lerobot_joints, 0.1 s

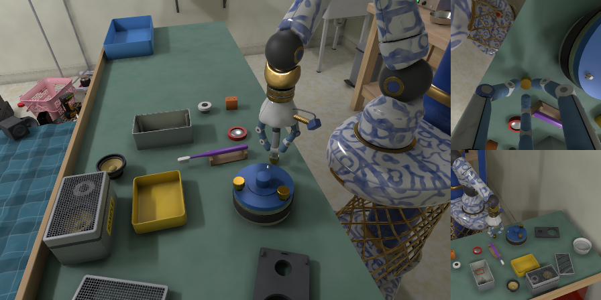R joints 73 24 78 129 -30 50 29, 389 -23 928, 1 1 -100, 100 -6 1, 23, tips 0 -19 147, 17 9 146, -18 10 147. Torso joints 497. Base. Camera 684 469 1413, -24 -72 -65, -94 35 -4
{"j1.pos": 72.7, "j2.pos": 23.8, "j3.pos": 78.4, "j4.pos": 129.0, "j5.pos": -30.3, "j6.pos": 49.6, "j7.pos": 28.9, "grip.pos": 17, "thumb_x.pos": 0.0, "thumb_y.pos": -19.1, "thumb_z.pos": 146.8, "index_x.pos": 16.9, "index_y.pos": 9.3, "index_z.pos": 146.4, "middle_x.pos": -17.9, "middle_y.pos": 10.5, "middle_z.pos": 146.8, "t1.pos": 496.7, "forward.pos": 0.0, "left.pos": 0.0, "turn_left.pos": 0.0}

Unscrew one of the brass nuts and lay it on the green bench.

{"j1.pos": 78.5, "j2.pos": 15.8, "j3.pos": 81.9, "j4.pos": 125.7, "j5.pos": -18.7, "j6.pos": 53.2, "j7.pos": 40.2, "grip.pos": 23, "thumb_x.pos": 0.0, "thumb_y.pos": -25.1, "thumb_z.pos": 146.8, "index_x.pos": 20.9, "index_y.pos": 12.3, "index_z.pos": 146.4, "middle_x.pos": -22.0, "middle_y.pos": 12.5, "middle_z.pos": 146.8, "t1.pos": 496.3, "forward.pos": -0.2, "left.pos": 0.0, "turn_left.pos": 0.0}
